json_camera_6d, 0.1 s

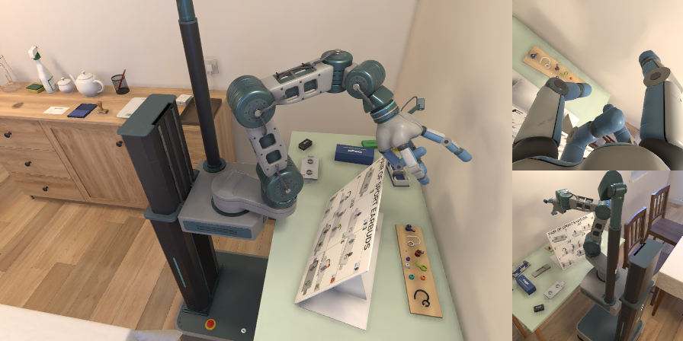R 393 7 748, 57 81 14, -36 40 -85, 34, tips 0 -26 157, 93 0 158, 0 26 157, 24 0 99. Base. Camera 864, -5 -75 -66
{"arm": {"position": [0.393, 0.007, 0.748], "rotation": [0.743, -0.428, -0.514, -0.356, 0.397, -0.846], "gripper": 0.034, "thumb": [0.000, -0.026, 0.157], "index": [0.093, 0.000, 0.158], "middle": [0.000, 0.026, 0.157], "ring": [0.024, 0.000, 0.099]}, "base": [0.000, 0.000, 0.000]}

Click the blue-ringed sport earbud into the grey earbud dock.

{"arm": {"position": [0.432, -0.053, 0.799], "rotation": [0.631, -0.505, -0.588, -0.339, 0.502, -0.796], "gripper": 0.034, "thumb": [0.000, -0.026, 0.157], "index": [0.093, 0.000, 0.158], "middle": [0.000, 0.027, 0.158], "ring": [0.023, 0.000, 0.099]}, "base": [0.000, 0.000, 0.000]}
